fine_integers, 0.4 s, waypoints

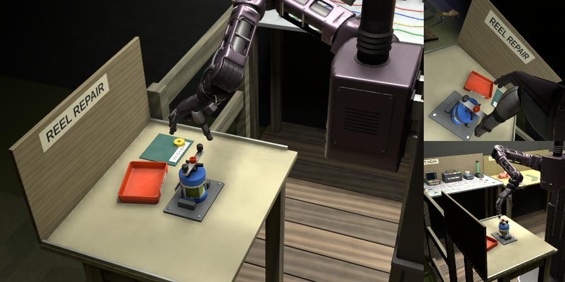R 468 -2 217, 0 1 -100, 100 0 0, 81, tips 13 -11 103, 20 89 104, 5 90 105, -9 34 55, -18 33 50. Base. Camera -99 1067 1075, 35 -73 -59, -92 -39 -6
46781,-185,21699,-22200,-22164,-69,8060,1265,-1060,10321,1986,8891,10431,524,8961,10529,-853,3402,5525,-1815,3316,4976,0,0,0

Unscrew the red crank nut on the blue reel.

46899,-391,21158,-23098,-21322,-11,6641,1265,140,10421,1986,7391,10531,524,7761,10529,-857,3418,5520,-1794,3320,4975,15,-2,-2
